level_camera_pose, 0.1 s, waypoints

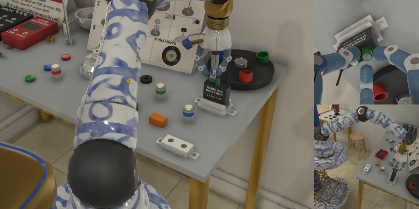R 150 614 988, -2 100 0, 6 0 100, 20, tips 0 -18 147, 15 9 146, -16 9 147. Base. Camera 1507, -1 59 81, 100 1 0
R537653497498600500506500600020t500500500i500500500m500500500 B500500500

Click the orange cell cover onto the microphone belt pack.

R535647496499600501506499600038t500489500i509505500m491505500
